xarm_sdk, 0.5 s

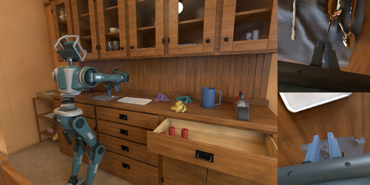R 486 -117 290, 0 0 -100, -100 -4 0, 18. L 503 29 226, 0 0 -100, 100 -1 0, 7. Base. Camera -770 -1289 599, 80 56 -20, 57 -82 -3
right.set_servo_cartesian([486.2, -116.8, 290.1, -180.0, 0.2, -87.5])
right.set_gripper_position(139)
left.set_servo_cartesian([502.7, 29.3, 226.2, 179.9, 0.1, 89.4])
left.set_gripper_position(55)
base.move(0.0, 0.0, 0.0)

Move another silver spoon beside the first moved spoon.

right.set_servo_cartesian([486.2, -116.7, 290.1, -179.9, 0.2, -87.5])
left.set_servo_cartesian([498.6, 29.1, 231.9, 180.0, 0.1, 89.4])
left.set_gripper_position(36)
base.move(0.0, -0.1, 0.0)
